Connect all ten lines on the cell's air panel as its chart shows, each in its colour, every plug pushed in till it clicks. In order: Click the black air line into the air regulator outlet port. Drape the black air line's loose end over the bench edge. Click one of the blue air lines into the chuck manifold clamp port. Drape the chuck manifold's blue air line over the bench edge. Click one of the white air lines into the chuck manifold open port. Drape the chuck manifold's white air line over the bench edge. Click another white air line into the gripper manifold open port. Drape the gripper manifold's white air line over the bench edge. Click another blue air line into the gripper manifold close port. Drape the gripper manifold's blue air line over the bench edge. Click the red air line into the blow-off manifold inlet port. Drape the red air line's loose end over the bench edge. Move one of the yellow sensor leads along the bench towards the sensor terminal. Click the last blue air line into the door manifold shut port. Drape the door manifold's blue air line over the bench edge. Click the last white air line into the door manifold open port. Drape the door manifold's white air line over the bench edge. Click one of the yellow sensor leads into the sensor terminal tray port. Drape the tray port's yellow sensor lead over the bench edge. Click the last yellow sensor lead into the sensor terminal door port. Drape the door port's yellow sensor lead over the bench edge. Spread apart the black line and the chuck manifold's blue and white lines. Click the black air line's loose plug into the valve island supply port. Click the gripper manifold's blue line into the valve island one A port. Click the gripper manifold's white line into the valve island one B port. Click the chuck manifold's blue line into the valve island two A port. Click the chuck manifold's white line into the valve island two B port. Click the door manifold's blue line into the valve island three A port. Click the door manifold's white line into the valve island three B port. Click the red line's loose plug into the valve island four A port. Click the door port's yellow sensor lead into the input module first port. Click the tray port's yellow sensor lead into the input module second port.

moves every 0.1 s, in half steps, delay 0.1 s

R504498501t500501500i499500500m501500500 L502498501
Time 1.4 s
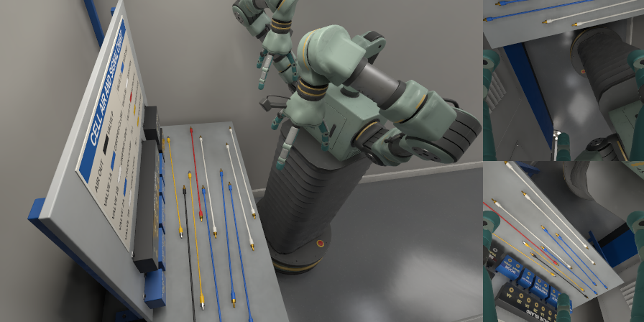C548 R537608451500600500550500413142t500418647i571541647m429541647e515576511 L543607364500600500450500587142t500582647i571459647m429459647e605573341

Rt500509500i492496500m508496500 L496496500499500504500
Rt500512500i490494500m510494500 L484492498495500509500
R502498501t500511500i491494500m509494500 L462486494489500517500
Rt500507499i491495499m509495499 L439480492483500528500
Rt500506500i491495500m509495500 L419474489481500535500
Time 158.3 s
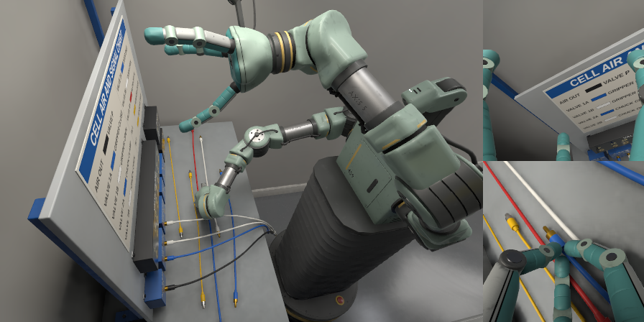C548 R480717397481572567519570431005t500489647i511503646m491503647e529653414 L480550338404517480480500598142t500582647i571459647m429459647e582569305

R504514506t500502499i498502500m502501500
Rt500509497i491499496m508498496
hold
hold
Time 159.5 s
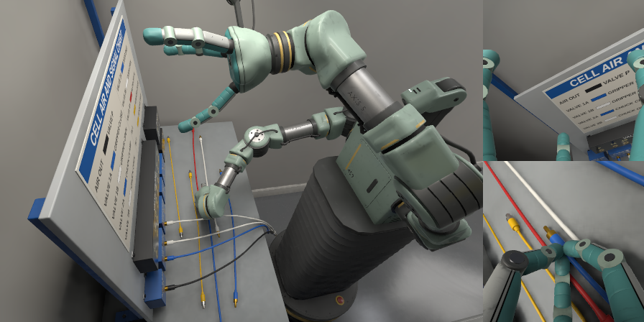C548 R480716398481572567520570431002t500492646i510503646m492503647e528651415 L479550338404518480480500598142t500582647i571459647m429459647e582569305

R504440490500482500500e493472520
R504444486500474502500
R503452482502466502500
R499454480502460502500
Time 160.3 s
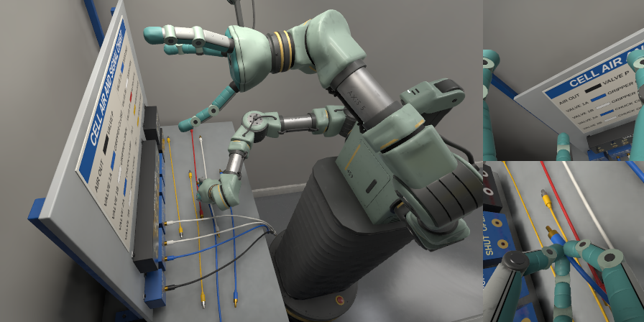C548 R479700392456570556542571444002t500493646i510503646m492503647e526643425 L480550338404517480480500598142t500582647i571459647m429459647e582570305

R501478480502454502500
R499486480502454502500
R497492480502454502500
R497494478500454504500
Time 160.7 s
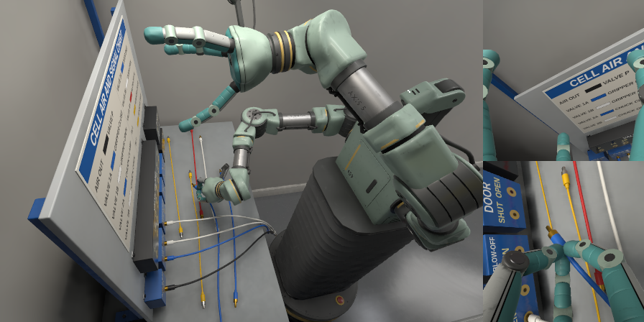C548 R478696387442569543555572458002t500493646i510503646m492503647e526645431 L480550338404517480480500598142t500582647i571459647m429459647e582570305

R497496480500454504500
R497496480500454502500
R497498480502454502500
R495498478502454502500
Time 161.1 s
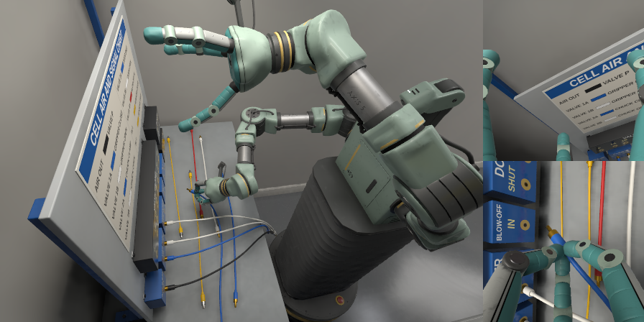C548 R476696383431568525563573475002t500493646i510503646m492503647e526650439 L480550338404517480480500598142t500582647i571459647m429459647e582570305

R493502476502454502500
R491504476500454502500
R489506476500456502500
R487508478500458504500
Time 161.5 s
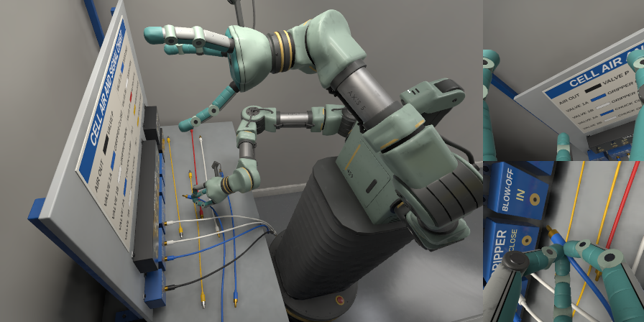C548 R474697379426567506567574494001t500493646i510503646m492503647e527653445 L480550338404517480480500598142t500582647i571459647m429459647e582570305

R481508479502462502500
R477512483502466502500
R472512487500476502500
R474512491500482502500
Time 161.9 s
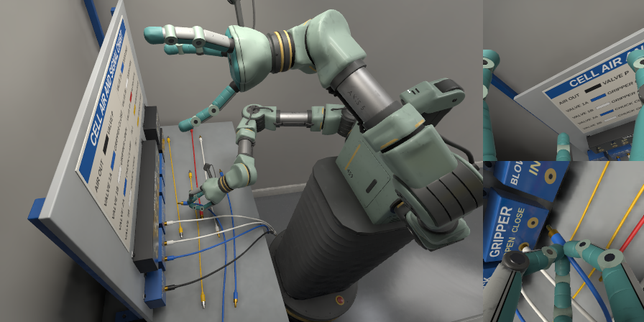C548 R471699375426566490566575509001t500493646i510503646m492503647e528654449 L480550338404517480480500598142t500582647i571459647m429459647e582570305

R478508493
R486506496500494500500
hold
hold
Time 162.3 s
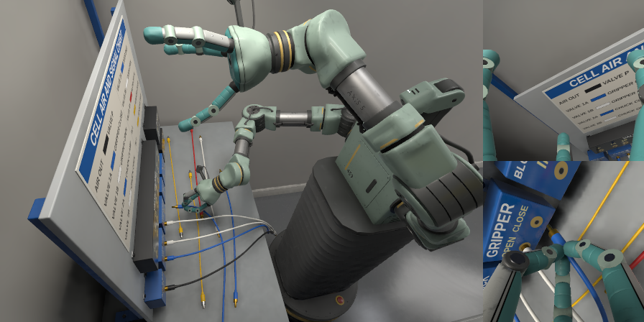C548 R467701373426566486565575513001t500493646i510503646m492503647e528655449 L479550338404518480480500598142t500582647i571459647m429459647e582570305

hold
R502496500
hold
R500496498500498500500
R496496496500494500500
R490496494500490500500
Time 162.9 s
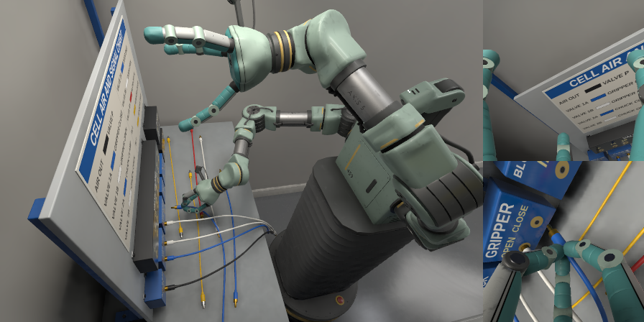C548 R466701373426566485565575514001t500493646i510503646m492503647e528655449 L480550338404517480480500598142t500582647i571459647m429459647e582570305

R484498491500488502500
R484496491500486502500
R486498492500488502500
R490496496500490502500
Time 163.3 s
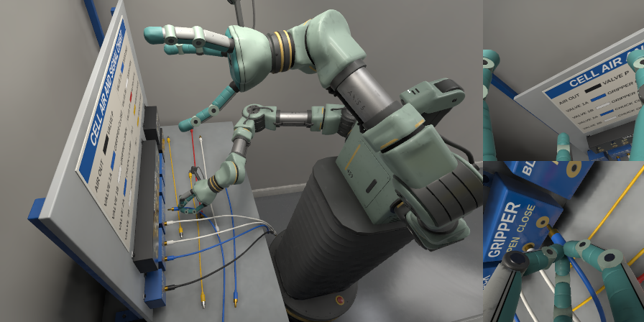C548 R463701372427566479563575519001t500493646i510503646m492503647e528654450 L480550338404517480480500598142t500582647i571459647m429459647e582570305

hold
R500496500
hold
hold
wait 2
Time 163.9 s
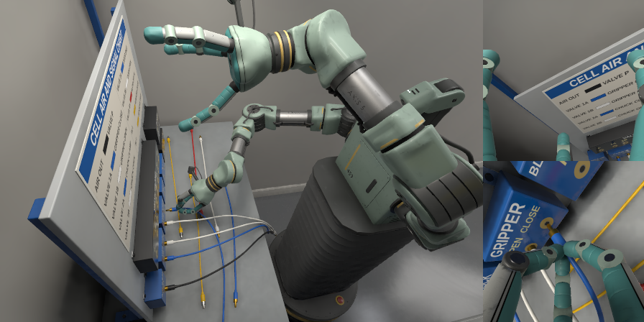C548 R462701371427565478562576520001t500493646i510503646m492503647e529654450 L480550338404517480480500598142t500582647i571459647m429459647e582570305

R502498498
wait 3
R504496498
hold
R500496498
R496496498
R492496498
R492496498
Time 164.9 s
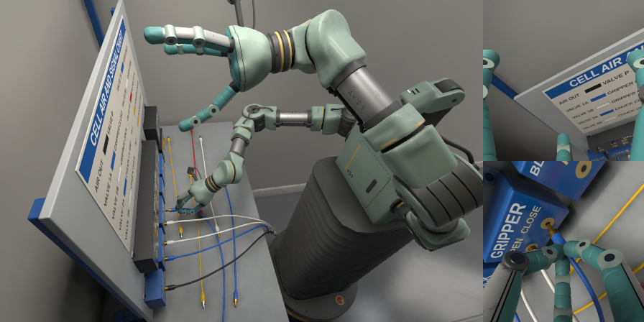C548 R461701371428565478562576520001t500493646i510503646m492503647e528654450 L480550338404517480480500598142t500582647i571459647m429459647e582570305

hold
hold
hold
hold
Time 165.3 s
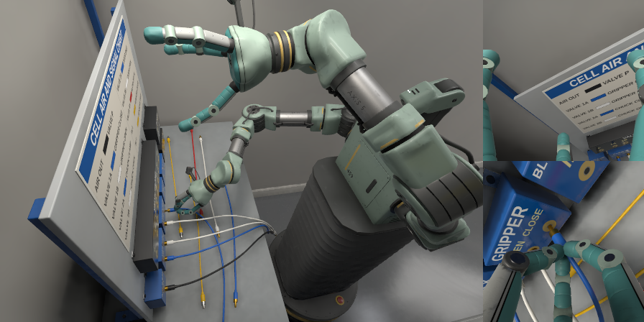C548 R460701371428565478562576520001t500493646i510503646m492503647e528654449 L480550338404517480480500598142t500582647i571459647m429459647e582570305

R498498498
R494498498
R492498498
R490498500
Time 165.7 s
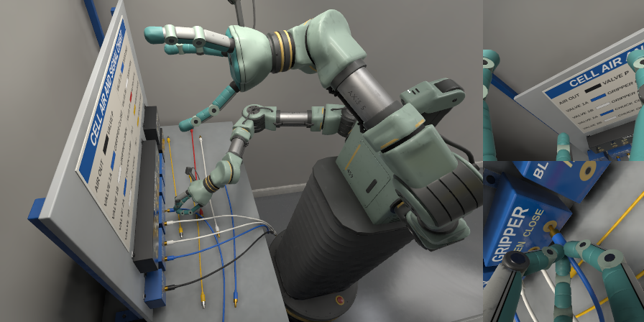C548 R460701370428565477562576520001t500493646i510503646m492504647e528654449 L480550338404517480480500598142t500582647i571459647m429459647e582570305

R488498500
R488496500
R490496500
hold
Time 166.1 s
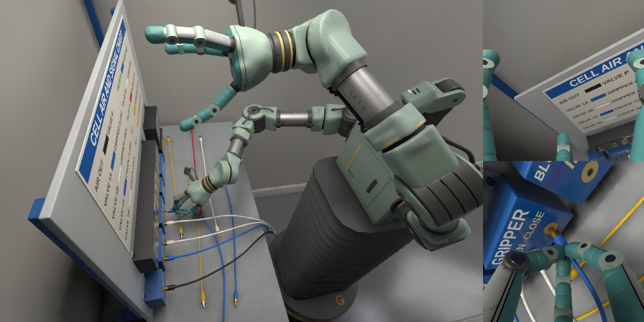C548 R459701370428565478562576520001t500494645i508506646m492504647e528654448 L480550338404517480480500598142t500582647i571459647m429459647e582570305

Ri493495496
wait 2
Rt500504498i492494496m509495495
Rt500505498i491493495m510495494
R502498500500500500500t500505497i490493494m511494493
Rt500506496i488492493m512493492
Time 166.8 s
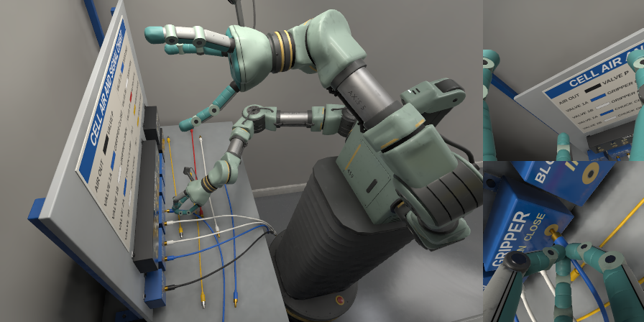C548 R458701370428566478562575520000t500494645i508506646m492504647e528654448 L480550338404517480480500598142t500582647i571459647m429459647e582570305

Rt500507496i487492492m514493491
Rt500508496i486492492m515493491
Ri485491491m516492490
R500496498t500509495i484491490m517492489
R498496498t500510494i483490489m518491488
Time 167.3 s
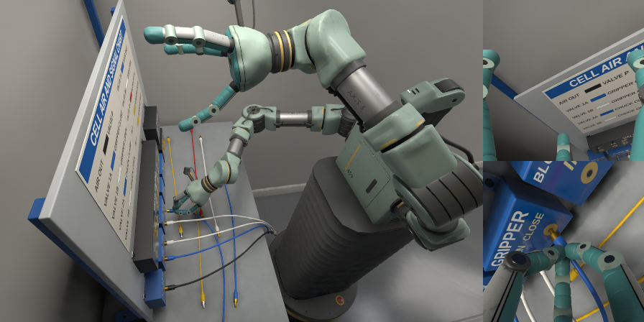C548 R459702370428566478563575520000t500495645i508505646m492503647e528654448 L480550338404517480480500598142t500582647i571459647m429459647e582570305

R496496498i483490488m519491487
R494494498t500511493i482489487m520490486
R492494498t500512493i481488487m521489486
Ri480488486m522489485
R492494498t500513492i479487484m523488483
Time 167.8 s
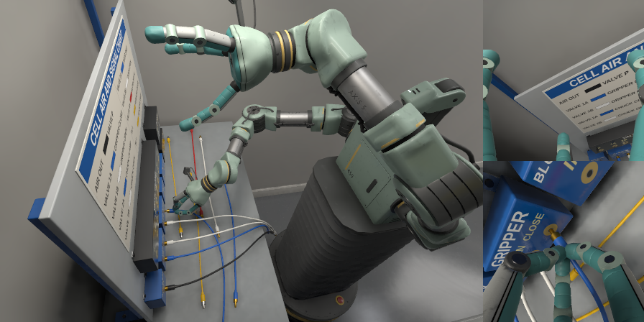C548 R458702370428566478563575520000t500496644i508506646m492504647e528654448 L480550338404517480480500598142t500582647i571459647m429459647e582570305

Ri478486484
Rt500514491i477486483m525487481
Ri476485482m526486481
Rt500515490i475485481m527486479
R492494498i474484480m528485478
Rt500516489i474484479m528484477
R490496498t500517489i473483478m529484476
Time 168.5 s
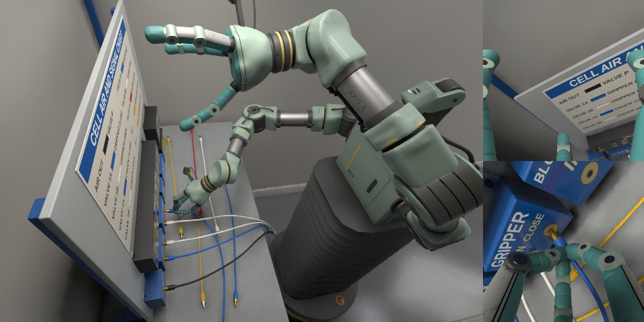C548 R458701370428566478563575520000t500497644i507505646m492504647e528654447 L480550338404517480480500598142t500582647i571459647m429459647e582570305

R492498496t500518488i472483477m530484475
Rt500518487i471483476m531483474
Rt500519487i471482475m532483473
Rt500519486i470482473m532482471
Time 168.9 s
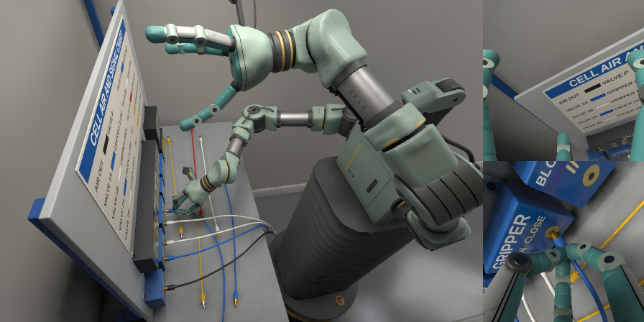C548 R458701370428566478563575520000t500498644i508505646m492504647e528654447 L480550339404517480480500598142t500582647i571459647m429459647e582570305

Rt500520485i469481472m533482470
Ri468481471m534481469
Rt500521484i468480470m534481468
R494498498t500516488i472483476m530484474
R496498498t500502497i487492490m514493489
R500498498t500489502i503501499m498502498
R502498500t500486503i507503501m493505500
R506498500500500506500t500489503i508504502m493506501
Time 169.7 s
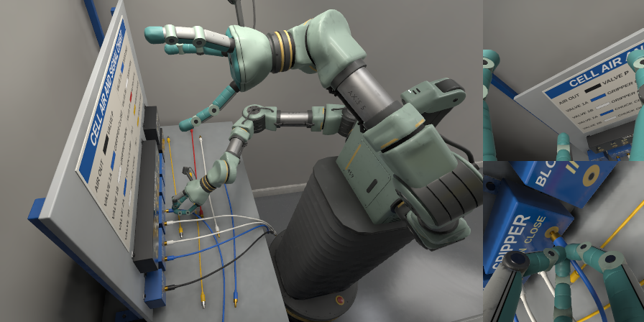C548 R457701370428566478563575520003t500492644i509506645m491504645e528654447 L479550338404518480480500598142t500582647i571459647m429459647e582570305

R508500500498502512500
R508500500495504522500i503501500m498501500
R506502502491504530500i501500500
R506504502491506536500i499500500
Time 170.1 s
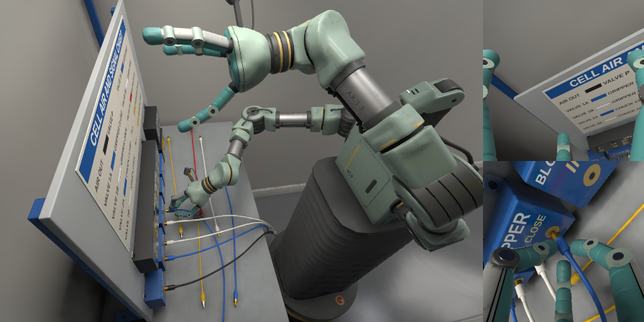C548 R458702370423560478557580518019t500483647i515509647m485509646e529658449 L480550338404517480480500598142t500582647i571459647m429459647e582570305

R506506500489506540500
R506506498489506540500
R506506498489506540500
R506504500489506540500
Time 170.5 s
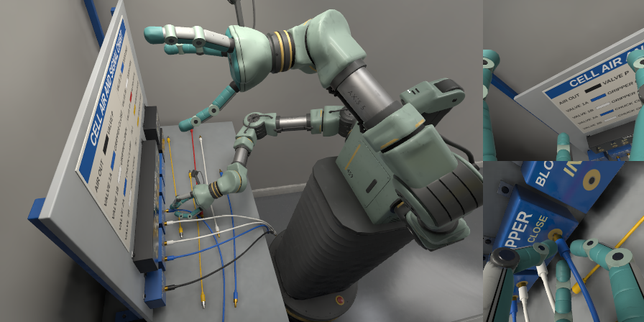C548 R458703371411539477538592511018t500483647i514509647m485508646e532669450 L480550338404517480480500598142t500582647i571459647m429459647e582570305

R506504498491506540500
R506504500491506536500
R504504498493504530500
R504502500495502520500
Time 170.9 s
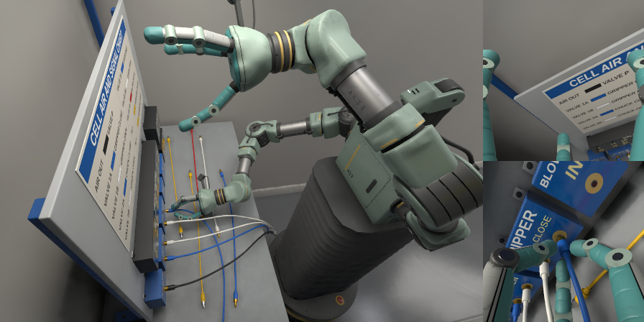C548 R458703371404518479517598504018t500483647i514509647m485508646e536678448 L480550338404517480480500598142t500582647i571459647m429459647e582570305

hold
hold
R502496500t500502500i499499500m501500500
Rt500505500i496497500m504498500
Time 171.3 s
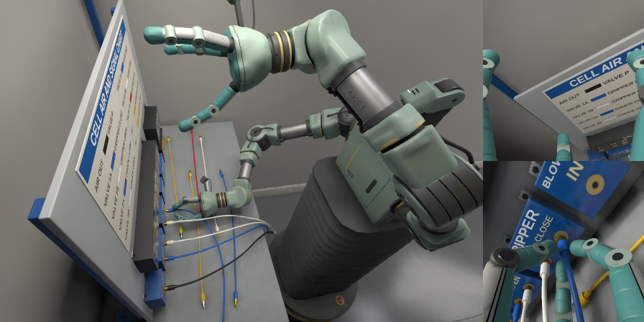C548 R458704371403511479511599503018t500483647i514509647m485508646e537680448 L480550338404517480480500598142t500582647i571459647m429459647e582570305

Rt500505500i496497500
Rt500505500i495497500m504498500
Rt500505500i495497500m504498500
Rt500505500i495497500m500500501
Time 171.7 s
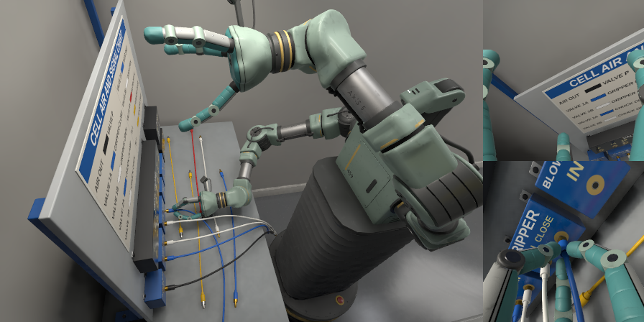C548 R458703371403511479511599503008t500489647i510506647m488507647e537680448 L480550338404517480480500598142t500582647i571459647m429459647e582570305

Rt500505500i500500499
Rt500506496i490494494m509495495
Rt500506496m510494495
R498496498t500505497
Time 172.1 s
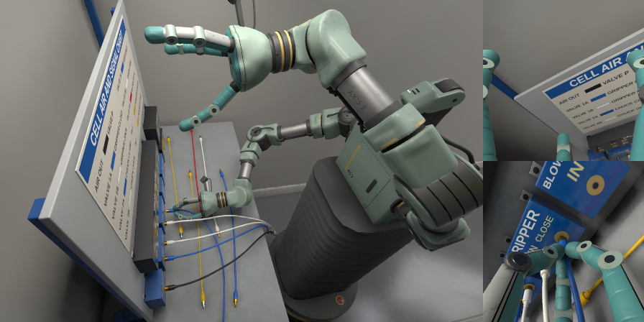C548 R459703371403511479511599503003t500494646i509505647m489506647e537680448 L480550338404517480480500598142t500582647i571459647m429459647e582570305

R496492498t500506498i490495495m510495495
R492492498t500507497i489494494m511495494
R488492500i488493494m513494494
R484494499t500508496i487492493m514493493
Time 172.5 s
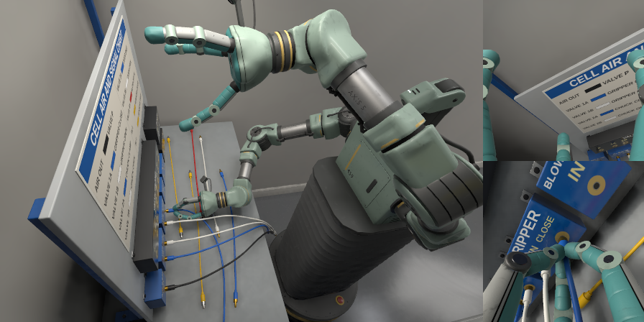C548 R458703371403511479511599503002t500494646i508505647m489506647e537679448 L480550338404517480480500598142t500582647i571459647m429459647e582570305

R482494497t500507496i487493493m513493493
R480494497t500504498i491495496m509495496
R478494497
R474494499
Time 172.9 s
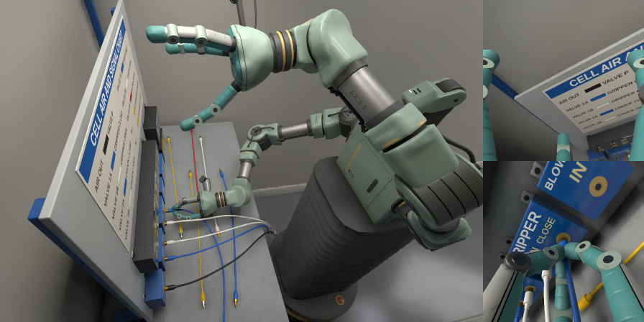C548 R458703370403512479511599503002t500494646i508504647m489506647e536679447 L480550339404517480480500598142t500582647i571459647m429459647e582570305

R474496497
hold
hold
hold
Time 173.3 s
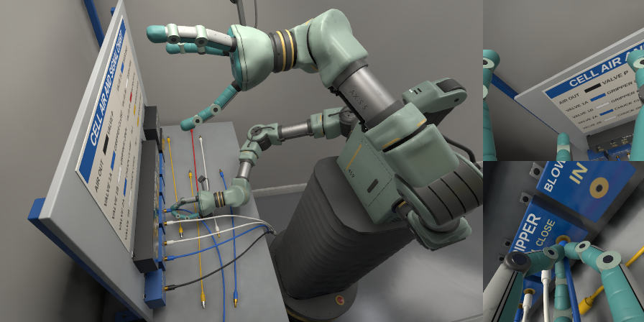C548 R457703370403512479511599503002t500494646i508504647m489505647e536679447 L481550339404517480480500598142t500582647i571459647m429459647e581570306

R486496500
R492498500m509496496
R496498500t500500499i495498497m506498497
Rt500493500i503502499m499502499
